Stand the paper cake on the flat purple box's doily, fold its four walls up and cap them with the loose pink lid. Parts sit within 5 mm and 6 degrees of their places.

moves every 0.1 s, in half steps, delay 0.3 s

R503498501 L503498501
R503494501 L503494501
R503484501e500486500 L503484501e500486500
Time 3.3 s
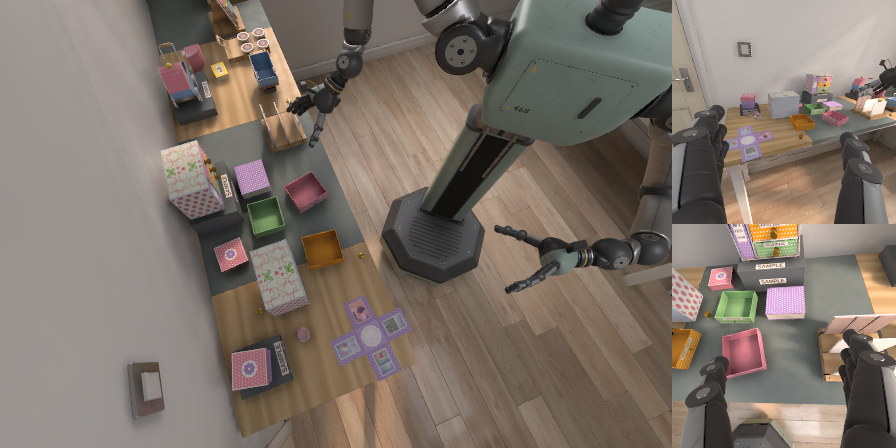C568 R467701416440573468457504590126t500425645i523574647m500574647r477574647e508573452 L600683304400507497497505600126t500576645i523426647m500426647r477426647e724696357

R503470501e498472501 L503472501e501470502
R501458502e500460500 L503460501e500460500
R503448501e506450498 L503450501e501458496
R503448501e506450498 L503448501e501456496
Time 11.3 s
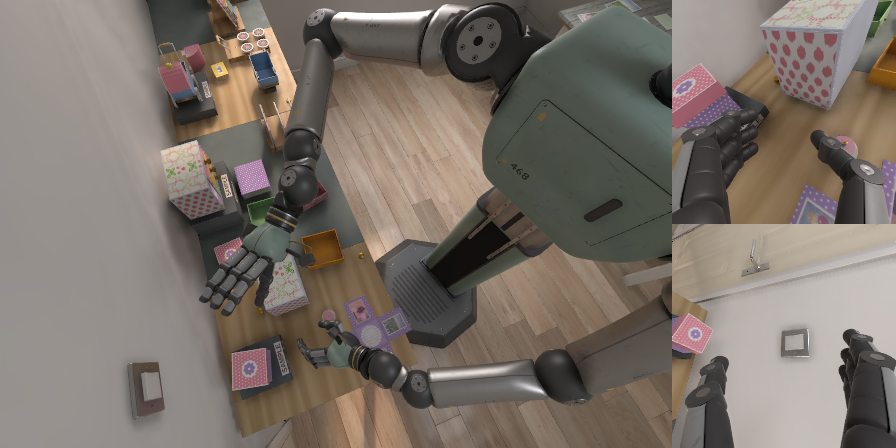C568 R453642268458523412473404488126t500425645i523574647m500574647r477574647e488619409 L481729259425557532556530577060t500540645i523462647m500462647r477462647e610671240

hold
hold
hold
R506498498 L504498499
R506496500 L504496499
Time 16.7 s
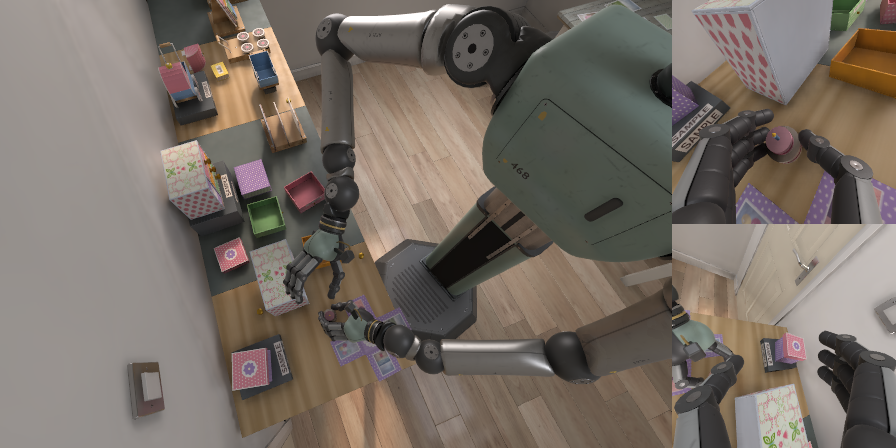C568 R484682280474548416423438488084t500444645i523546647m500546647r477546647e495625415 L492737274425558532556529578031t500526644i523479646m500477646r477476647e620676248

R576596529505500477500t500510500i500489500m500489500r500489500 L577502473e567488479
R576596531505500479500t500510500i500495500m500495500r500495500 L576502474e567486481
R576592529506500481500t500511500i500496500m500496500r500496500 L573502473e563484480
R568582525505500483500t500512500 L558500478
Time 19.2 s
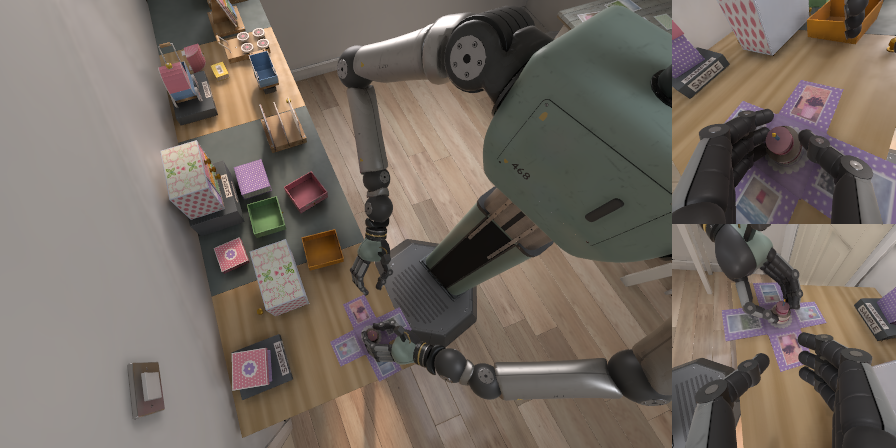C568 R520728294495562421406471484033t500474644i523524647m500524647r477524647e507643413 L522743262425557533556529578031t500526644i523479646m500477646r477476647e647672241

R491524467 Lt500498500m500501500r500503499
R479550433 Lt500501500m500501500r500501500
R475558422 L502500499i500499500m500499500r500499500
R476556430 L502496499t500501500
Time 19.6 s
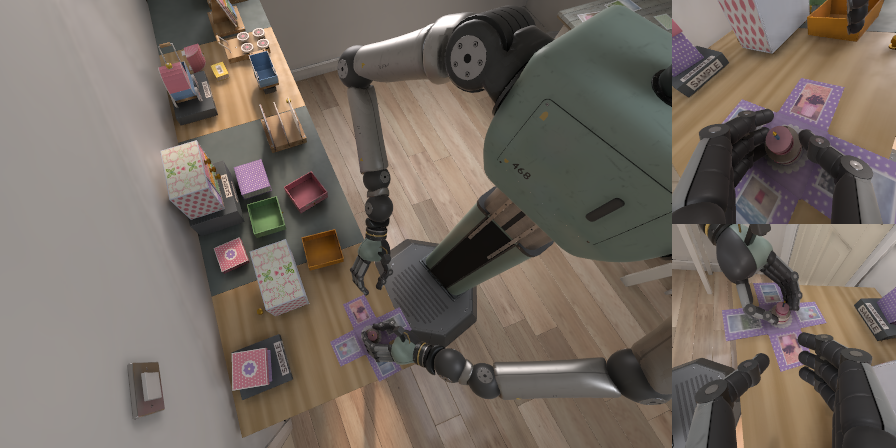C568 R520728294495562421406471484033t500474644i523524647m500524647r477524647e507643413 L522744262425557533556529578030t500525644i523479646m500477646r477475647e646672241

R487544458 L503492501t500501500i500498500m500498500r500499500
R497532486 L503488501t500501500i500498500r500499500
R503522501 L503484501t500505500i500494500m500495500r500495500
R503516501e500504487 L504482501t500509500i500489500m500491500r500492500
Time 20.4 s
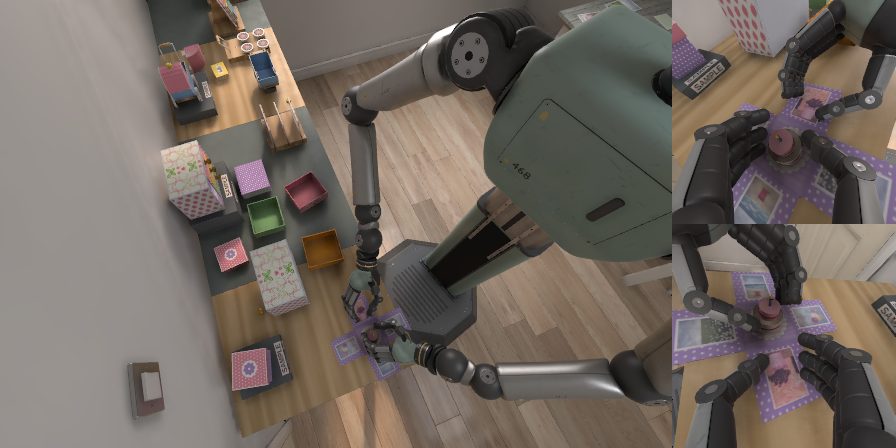C568 R515745277494561421406470484033t500474644i523525647m500525647r477526646e509657396 L523741262425558532556529578041t500531644i523473646m500472646r477470647e648671240

L539488514469522515500
L532490519466526518500
L529494522464528517500
Rt500498501r500498501 L529494522464528517500m500499500
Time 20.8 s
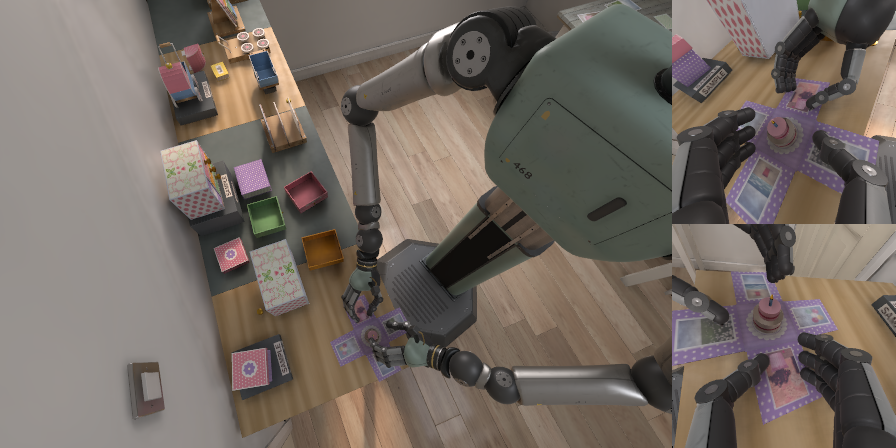C568 R515745277494561421406470484033t500474644i523525647m500525647r477526646e509657396 L531737261425557532560538570068t500544645i523458646m500458647r477458646e655668237

L531494521464528517500
L529492522464526519500
Rr500498501 L528492520464526519500
Rt500497501 L529492522464528517500
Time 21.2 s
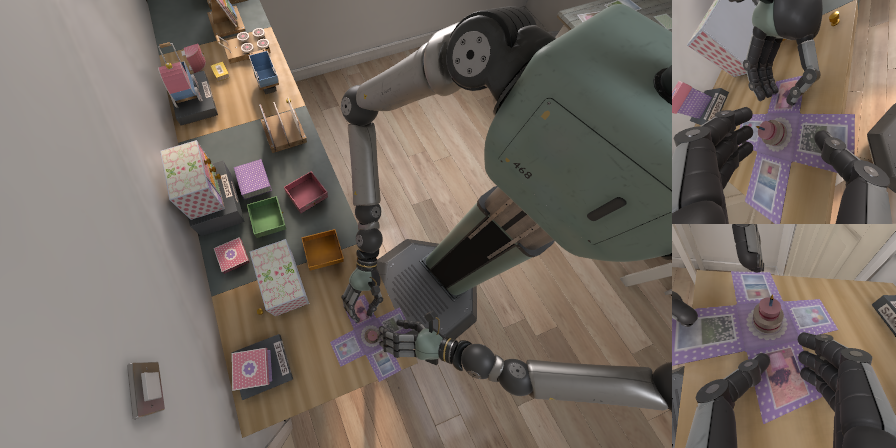C568 R515745277494561421406471484033t500474645i523525647m500525647r477526646e509657396 L537736265424556532565562544071t500545644i523456646m500456646r477456647e661664235

Rr500497501 L530494519464528517500
L528496520465526516500
L526502519467524516500
Rt500497500 L522508516473520514500
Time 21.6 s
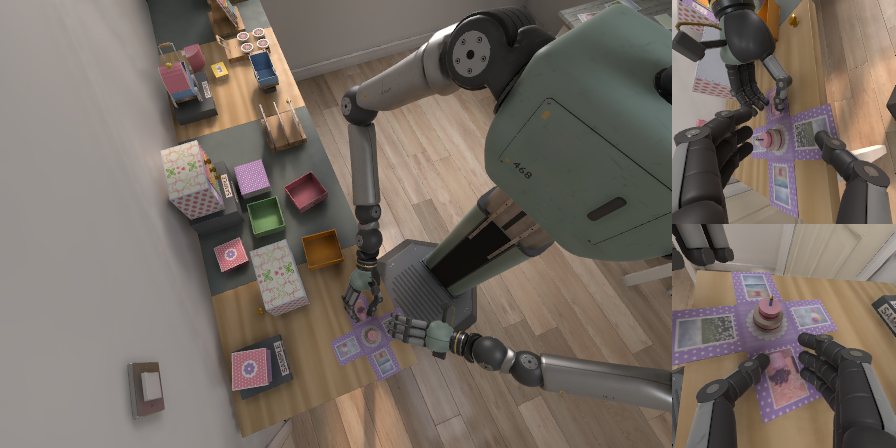C568 R515745277494561421406471484033t500474645i523525647m500525647r477526646e509656396 L544734270423555533561579511071t500545644i523456646m500456646r477456647e666661233

R501514504 L514508510484512508500
hold
hold
hold
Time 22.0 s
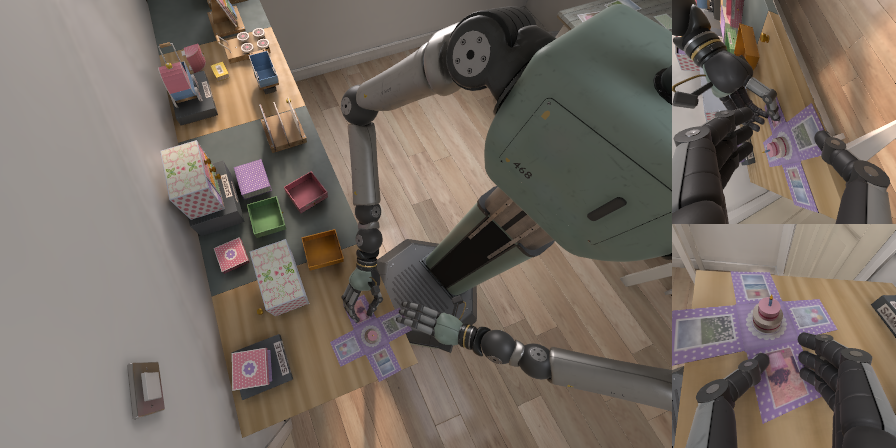C568 R514744277494561421406470484033t500474645i523525647m500525647r477525647e509656396 L549734274423554533551584481071t500545644i523456646m500456646r477456647e669658231

hold
hold
L496500499
Rr500499501
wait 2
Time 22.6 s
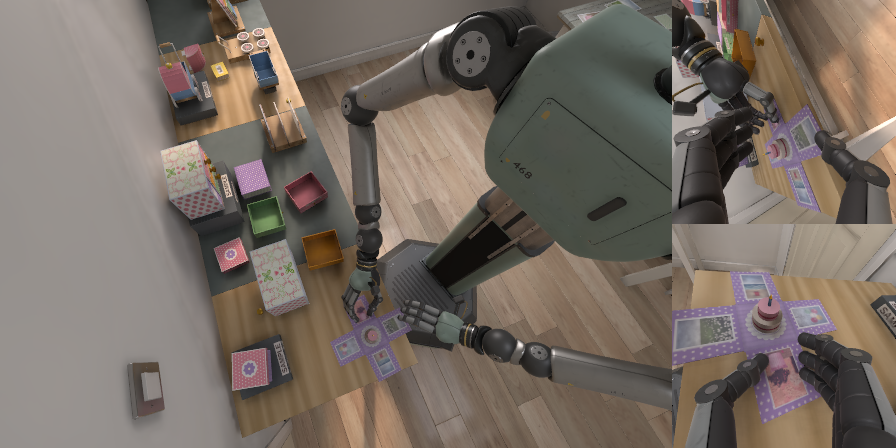C568 R514744277494561421406470484034t500473645i523525647m500525647r477525647e509657396 L550735274423554533549584478071t500545644i523456646m500456646r477456647e669658231

L501526502
L500550500
L492542496
L483520493
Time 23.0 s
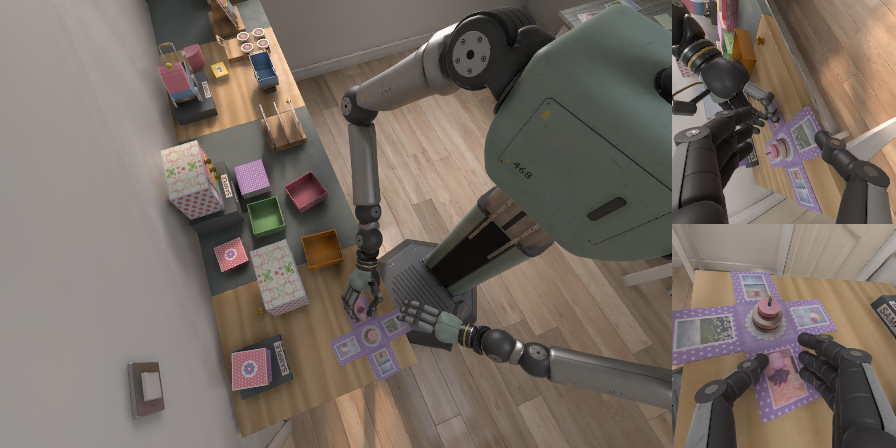C568 R514744277494561421406470484034t500473645i523525647m500525647r477525647e509657396 L549735274423554533549584478071t500545644i523456646m500456646r477456647e669659232

Rt500498501 L480506490
L482494491
L489480491
L494470496
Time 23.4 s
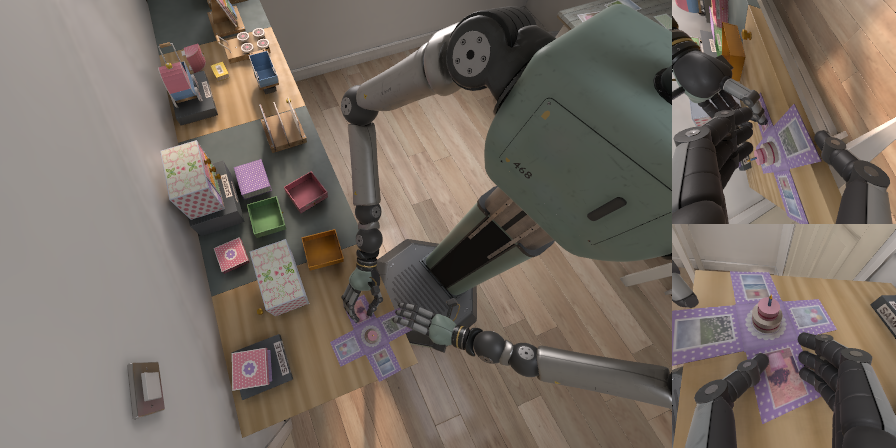C568 R514744277494561421406470484034t500473645i523525647m500525647r477525647e509657396 L547743273423554533549584478071t500545644i523456646m500456646r477456647e665662234

L497464499
Rr500500501 L500462500t500501501e508486480
L494460496
L484460491
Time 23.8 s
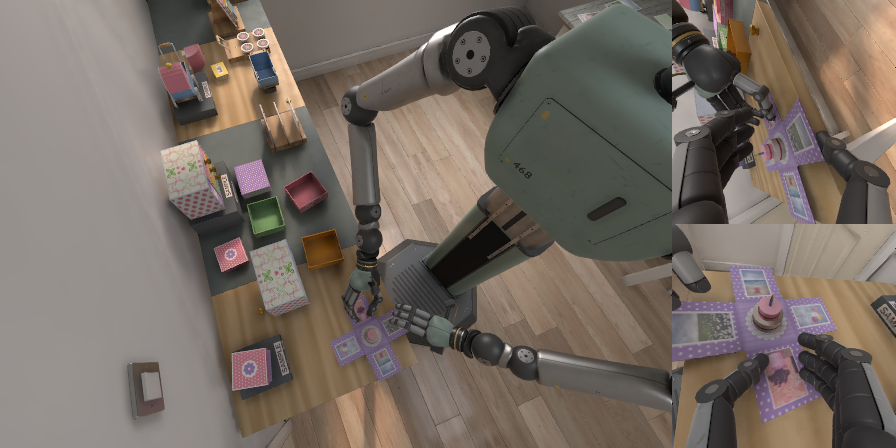C568 R514744277494561421406470484034t500473645i523525647m500525647r477525647e509656396 L545739272423554533550584478071t500545644i523456646m500456646r477456647e664662233

R501514504 L474460486
Rr500499500 L467460484
L462464482
L459474480t500499500
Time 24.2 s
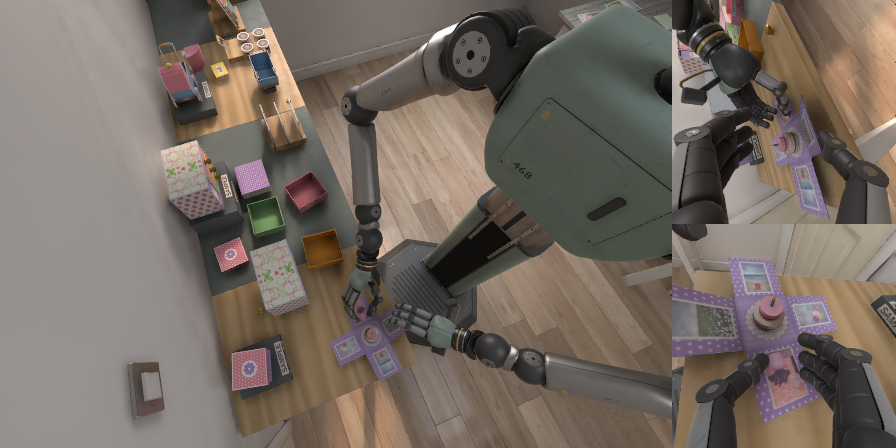C568 R514744277494561421406470484033t500473645i523525647m500525647r477525647e509657396 L543730271423554533550584478073t500547645i523456646m500456646r477456647e665659229

L454482478
L449488475
Rr500499501 L449498475t500498499
L454504476
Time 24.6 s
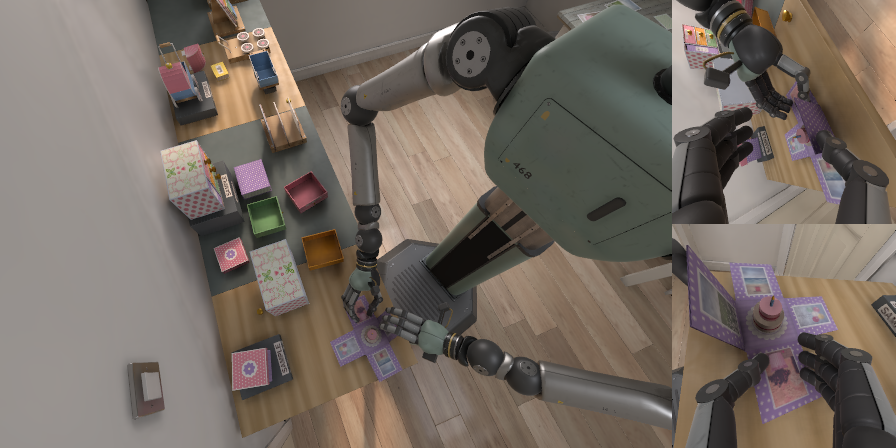C568 R514745277494561421406471484033t500474645i523525647m500525647r477525646e509657396 L534723267423554533550584478073t500547645i523456646m500456646r477456647e661659226

Rt500497500 L464506481
L482504489
L515494506
L543480521
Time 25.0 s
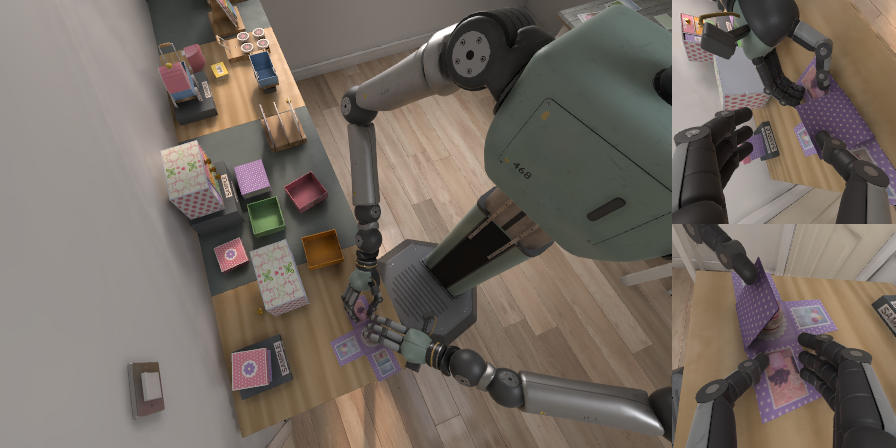C568 R514745277495561421406471484033t500474645i523525647m500525647r477525646e509657396 L524723261423554533549584478072t500545645i523456646m500456646r477456647e652662224

L559464530t500501500
Rt500498501 L555450530500504500500
L510452518500524500500
L458462502500544500500
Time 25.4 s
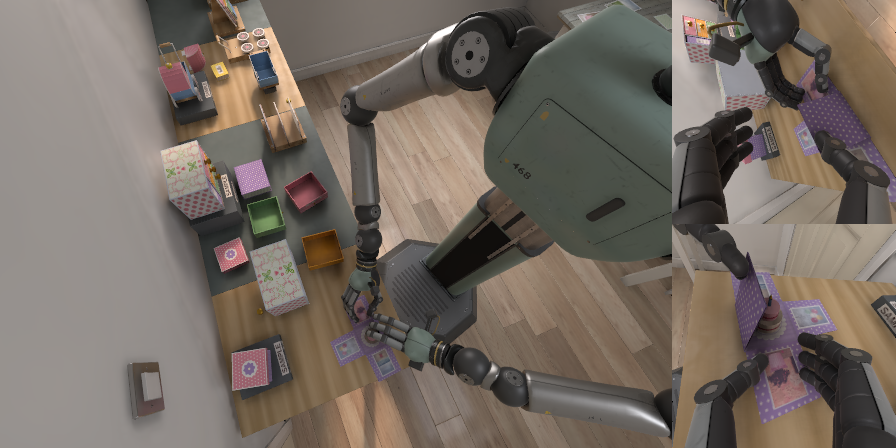C568 R514744277494561421406470484034t500473645i523525647m500525647r477525646e509657396 L528720263423554533550584478071t500545644i523456646m500456646r477456647e654661224

Rr500499501 L413486481502548499500
L388510469502544499500
L382532465502534499500
L388548465499526498500
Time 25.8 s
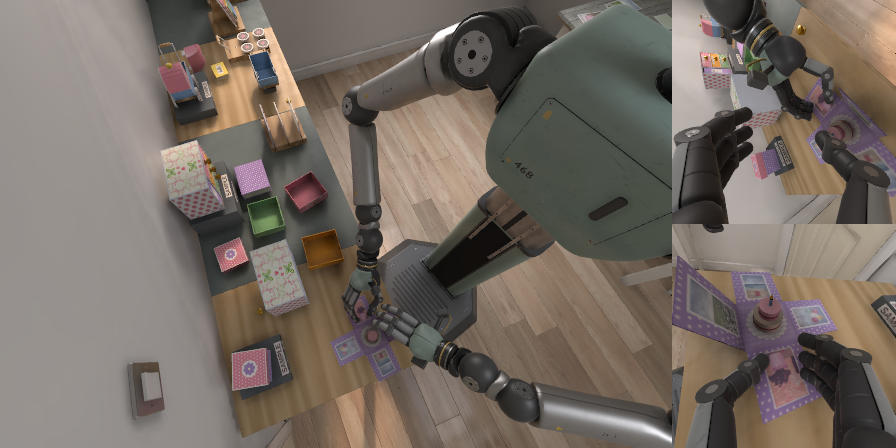C568 R515745277494561421406470484033t500474645i523525647m500525647r477526647e509657396 L527711266431554549543584468072t500545644i523456646m500456646r477456647e652657218

L404558472499518498500e350478506
L413562475500512500500e356462506
L429562474500508500500e368456516
L445554477497506499500e386462531
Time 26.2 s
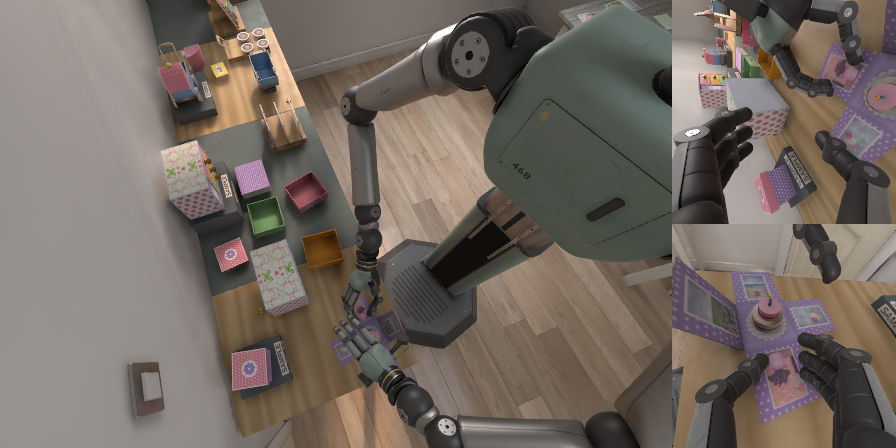C568 R514744277494561421406471484034t500473645i523525647m500525647r477525646e509657396 L503720259445554564535584459072t500545644i523456646m500456646r477456647e618658214

L457550481497504499500e394468548
L472532486
hold
L503504497
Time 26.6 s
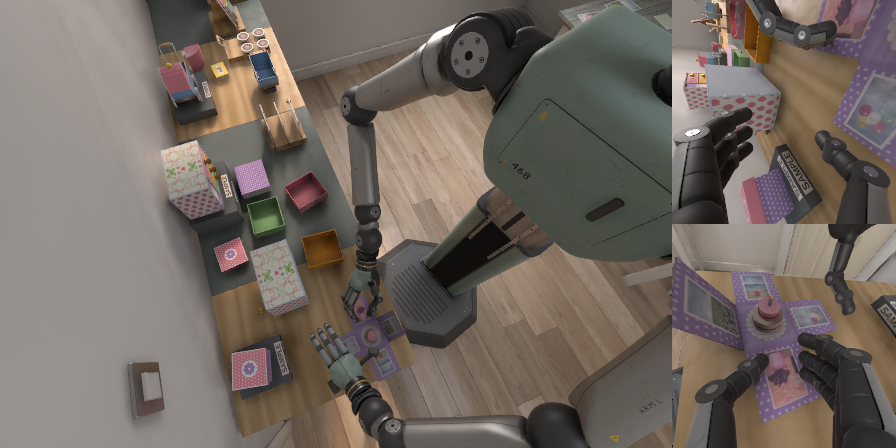C568 R514744277494561421406471484034t500473645i523525647m500525647r477525646e509656396 L488732255450553568532585457072t500545644i523456646m500456646r477456647e589650218

hold
hold
hold
hold
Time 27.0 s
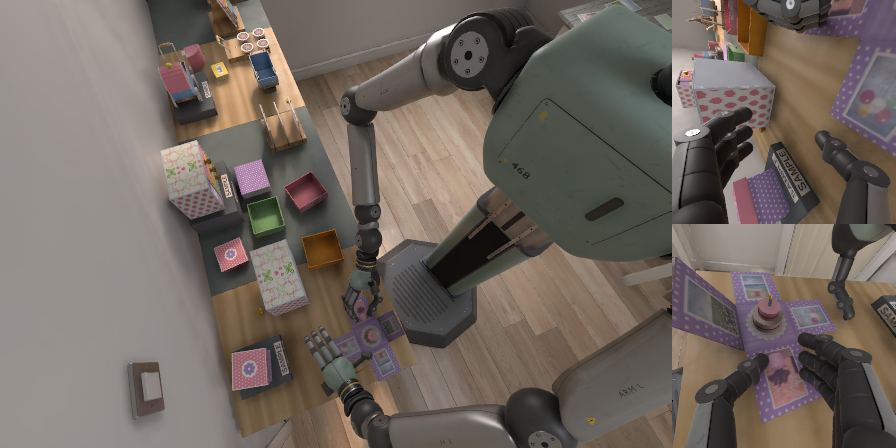C568 R514744277494561421406471484034t500473645i523525647m500525647r477525647e509657396 L485735254450554568532584457072t500546644i523456646m500456646r477456647e580647224

Rt500499501
L504500501
hold
Rt500498500
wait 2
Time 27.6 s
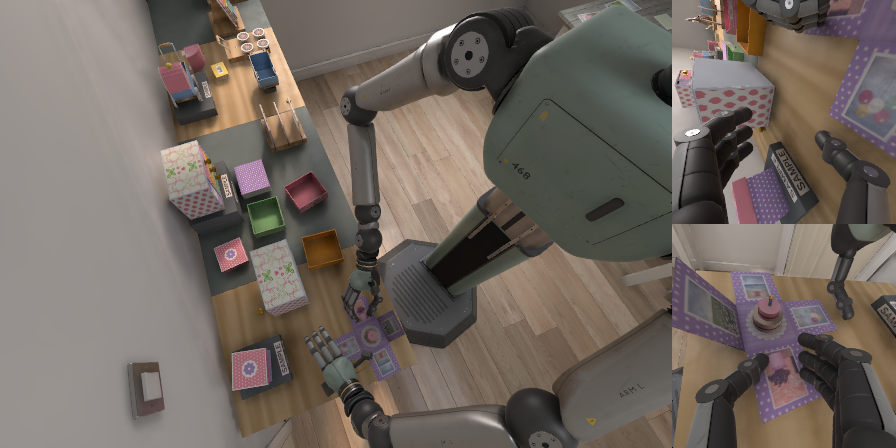C568 R514744277494561421406471484034t500473645i523525647m500525647r477525647e509657396 L486735254450554567532584456072t500546644i523456646m500456646r477456647e580647224

L507510502
L513520502
L514520504
L512510504
L513506506
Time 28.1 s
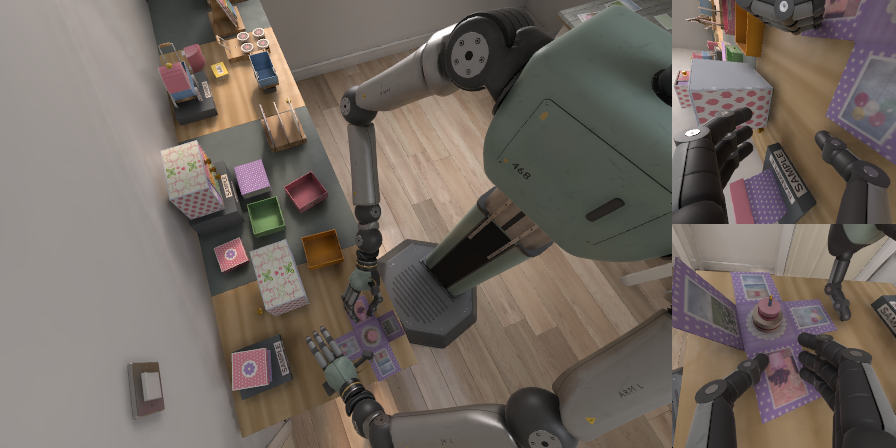C568 R514744277494561421406470484034t500473645i523525647m500525647r477525647e509657396 L487737254450554568532584456072t500546644i523456646m500456646r477456647e580648224

L513504506t500505501
L510500505t500506501
L508498504t500507501
L508494504t500507501
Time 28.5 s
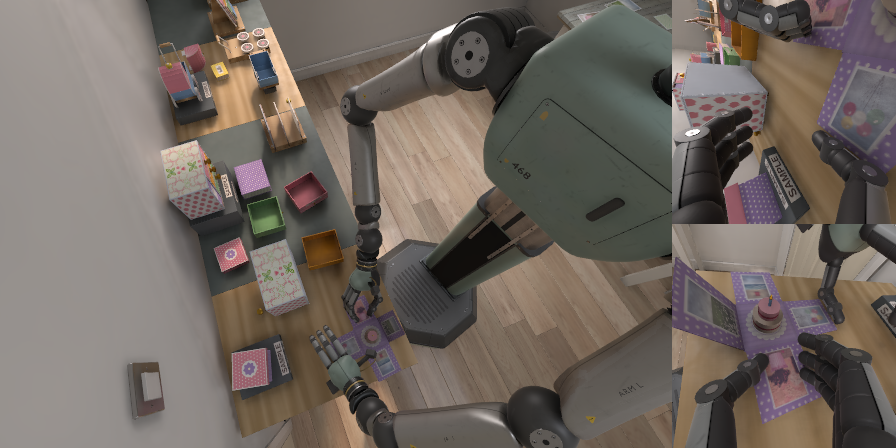C568 R514744277494561421406470484034t500473645i523525647m500525647r477525647e509657396 L489739255450554567532584456068t500542644i523456646m500456646r477456647e581649224

L510490503t500507500
L512484504t500506500
L515476506
Rt500499501 L520468508
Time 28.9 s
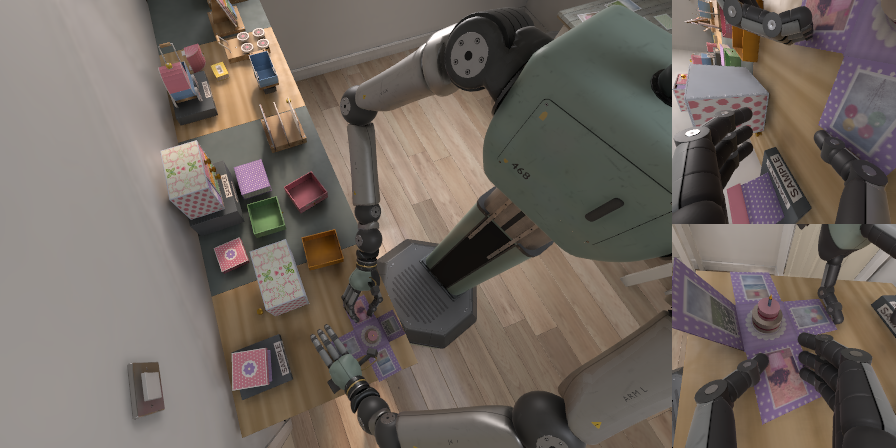C568 R514744277494561421406471484034t500473645i523525647m500525647r477525646e509657396 L489738255449554567531584456071t500545645i523456646m500456646r477456647e584650222

L525462510t500502500
Rr500501502 L533458516t500501500
L541460522
L550468527t500501500
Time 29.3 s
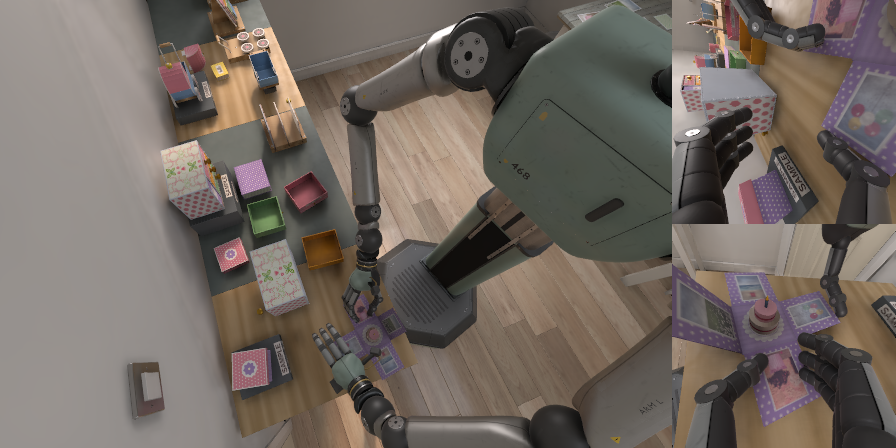C568 R515744277494561421406471484034t500473645i523525647m500525647r477524646e509657396 L491732256449554567531584456075t500548645i523456646m500456646r477456647e590650217

Rt500499500r500502502 L555478530
L560492532t500505500
Rt500499500 L561504534t500508500
Rr500502501 L561514536t500512500e549508494
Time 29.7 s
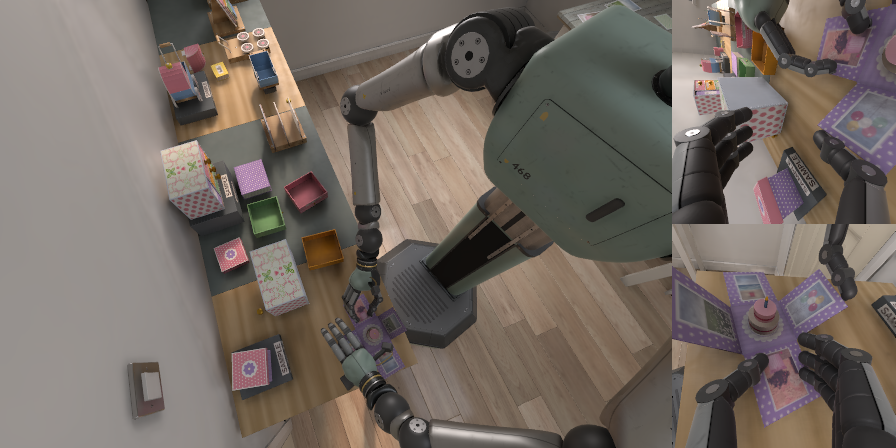C568 R515744277494561421406471484034t500473645i523525647m500525647r477524647e509656396 L498723259449554567531584455068t500542645i523456646m500456646r477456647e602650211

L558522533t500516500
Rt500499500 L545526525t500520500
Rt500499500 L522522514502500499500t500523501
L486510496t500526501
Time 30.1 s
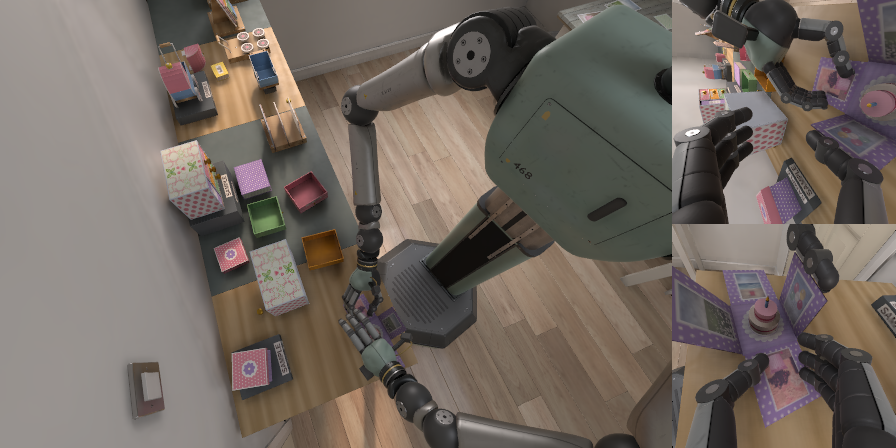C568 R515744277494561421406470484033t500474645i523525647m500525647r477525647e509657396 L510721265449554567532584456060t500534644i523456646m500456646r477456647e614651207

L454488482t500518500
L440460472t500501500
L451448468t500492500
Rt500499500r500502502 L501452455500494500500t500489500
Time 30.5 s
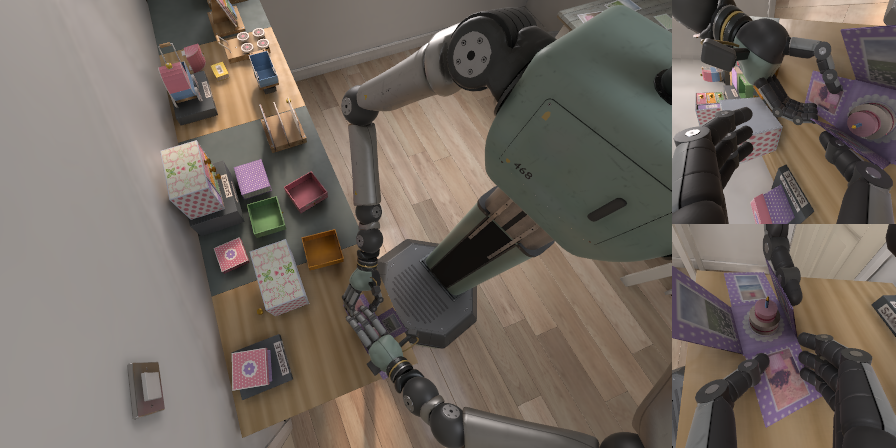C568 R515745277494561421406470484033t500474645i523525647m500525647r477525646e509657396 L512723266450555567532584456080t500554645i523456646m500456646r477456647e617652208

L556466440500486500500
L585478433500480500500
L585492434501478502500
L578522437501480502500
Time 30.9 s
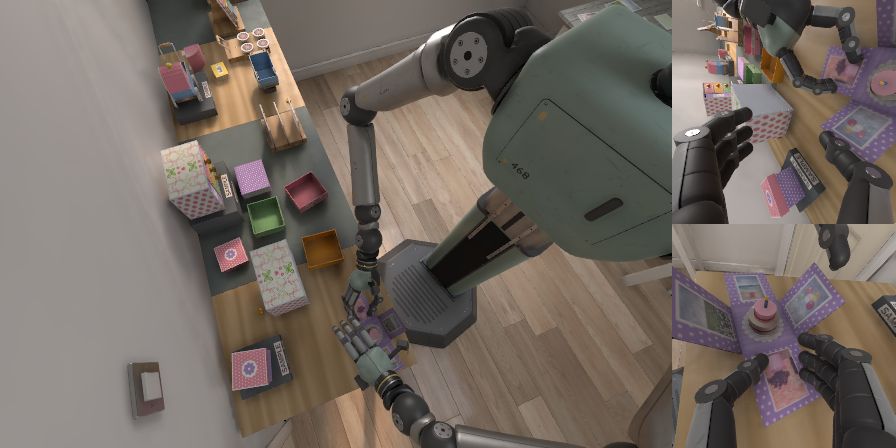C568 R514744277495561421406471484034t500473645i523525647m500525647r477524646e509657396 L507714257448555566534584457075t500549645i523456646m500456646r477456647e613648205

R499514504501500497500t500499501r500502502 L568550445500484500500
L556574455500486500500
L546586463500490500500
L535586473500494500500
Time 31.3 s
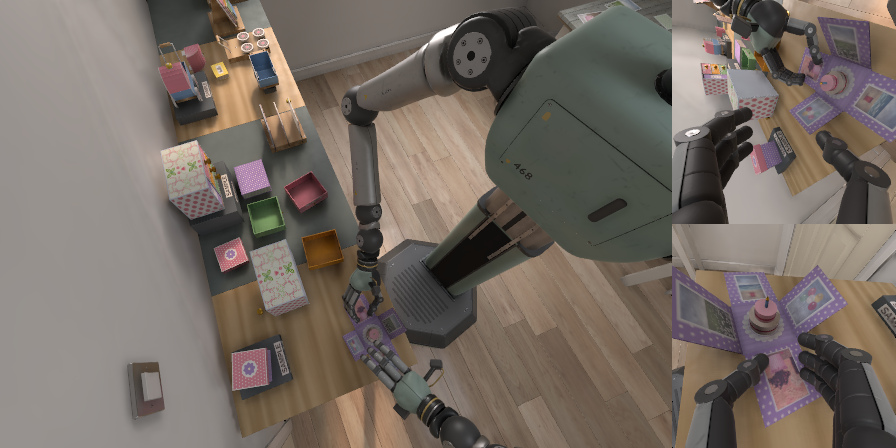C568 R515745277494561421406470484033t500473644i523525647m500525647r477525646e509657396 L524715243438554557539584463073t500547645i523456646m500456646r477456647e636644201

L525572481500496500500
L512540492
L504514499
hold
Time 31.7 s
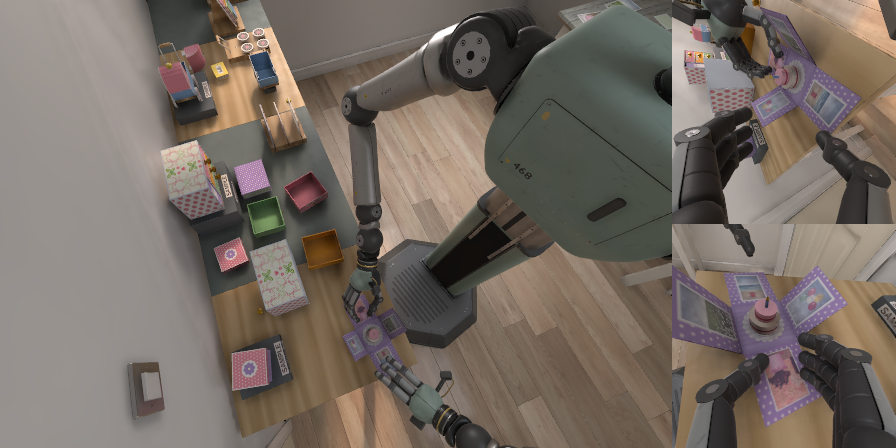C568 R515744277494561421406470484033t500474645i523525647m500525647r477525647e509657396 L534733235435554553542584466073t500546645i523456646m500456646r477456647e642647204

hold
hold
L500500500500498500500
Rt500498500 L496504499500496500500
L487512500500490500500e496506506
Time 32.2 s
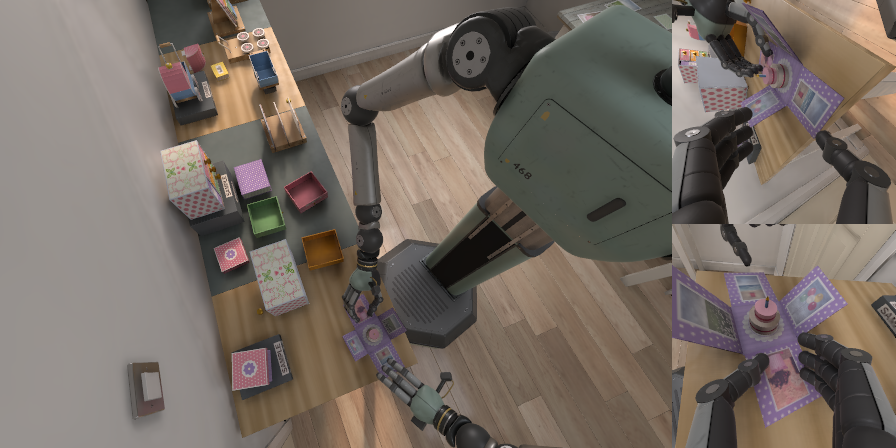C568 R515744277494561421406470484033t500474645i523525647m500525647r477525647e509657396 L535736235434554553542584466073t500546645i523456646m500456646r477456647e641649205

L484516503500490500500
L488514508
L493508511
L495502510
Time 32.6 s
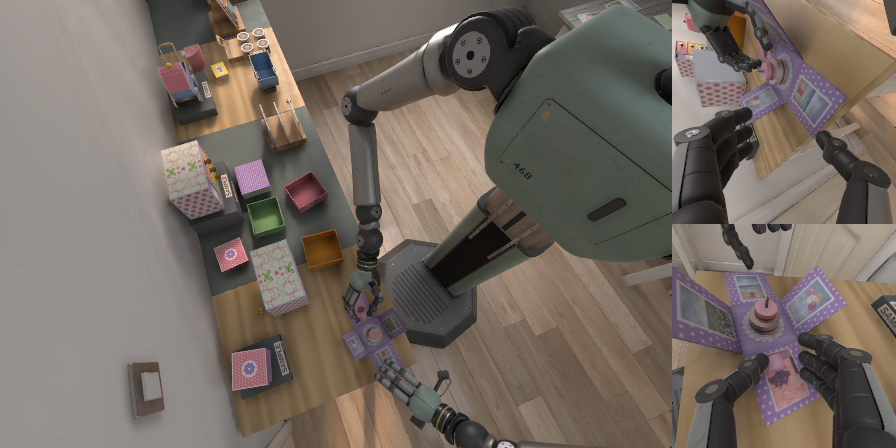C568 R515744277494561421406470484034t500473645i523525647m500525647r477525647e509657396 L533738234432554550544584468073t500546645i523456646m500456646r477456647e641649206

L496498512
L495496510
Rt500498501 L495492510t500499501
L495488510
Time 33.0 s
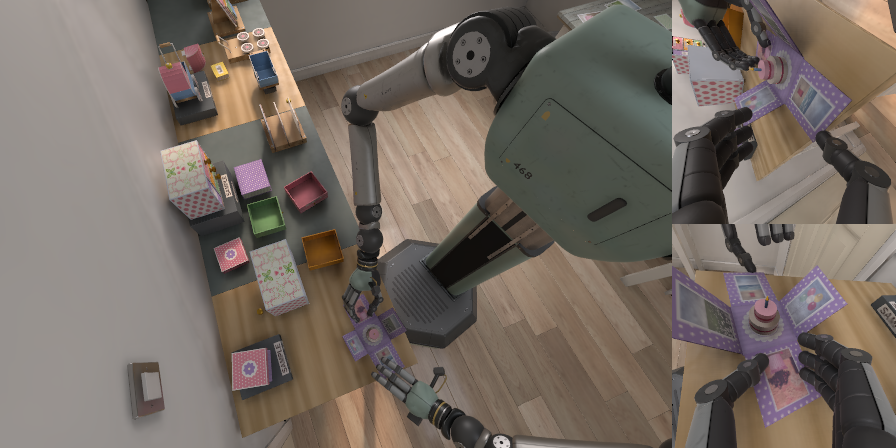C568 R515744277494561421406470484034t500473645i523525647m500525647r477525647e509657396 L532739236432554548544584468073t500547644i523456646m500456646r477456647e640651207

L496484512t500498501
L496478512t500496501
L493468517
L491462522t500493500
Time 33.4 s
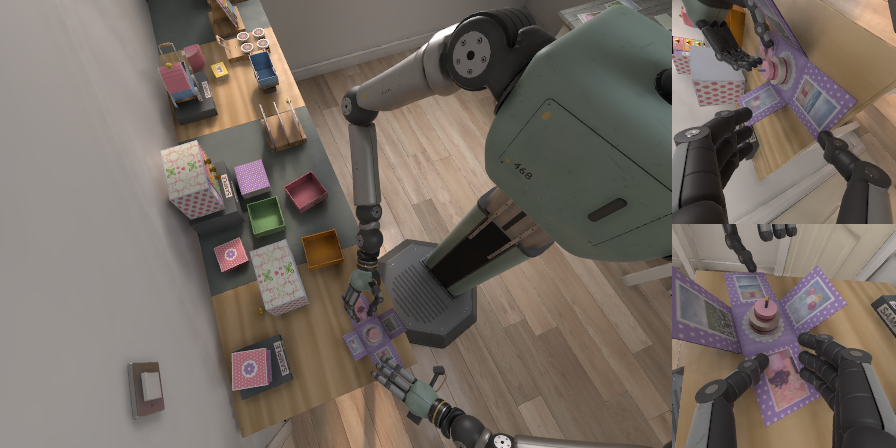C568 R515744277494561421406470484033t500473645i523525647m500525647r477525647e509657396 L531738236432555548544584468075t500549645i523456646m500456646r477456647e640650207

L485456531503500501500
L478454541t500492500
L473456552t500491500
L470466559
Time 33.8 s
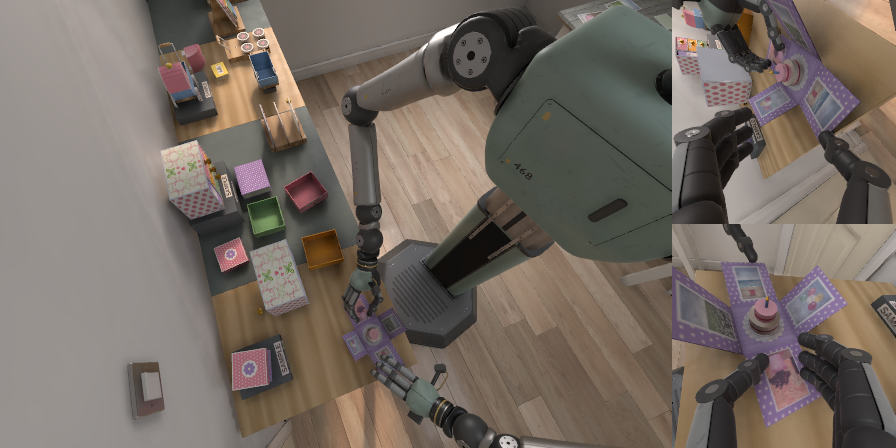C568 R515745277494561421406470484033t500474645i523525647m500525647r477526647e509657396 L530731237432556547545583467076t500550645i523456646m500456646r477456647e642648205

L467482562t500494501
Rt500496501r500500501 L464494561t500501501
L468500555t500502501
Rr500500501 L473506550t500505500
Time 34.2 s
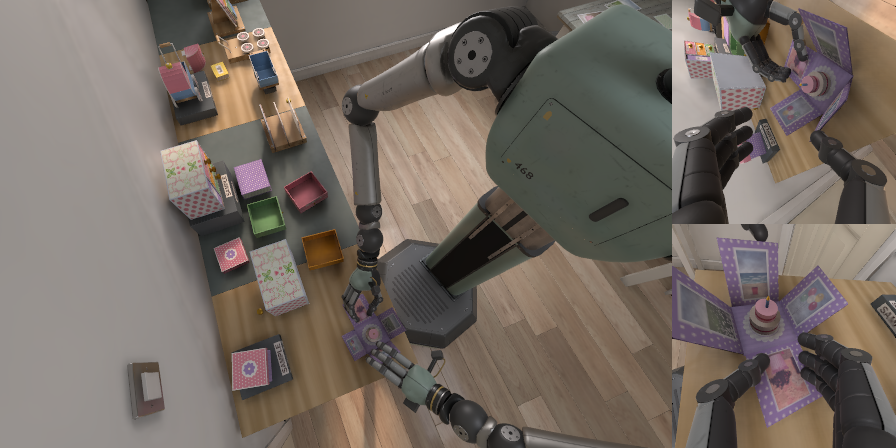C568 R515745277494561421406470485033t500474645i523525647m500525647r477526647e509657396 L526722246432556548545583467066t500540644i523456646m500456646r477456647e643647204

L478508541t500505500
L485506529t500505500
Rr500500501 L499500503
L516488473t500501500
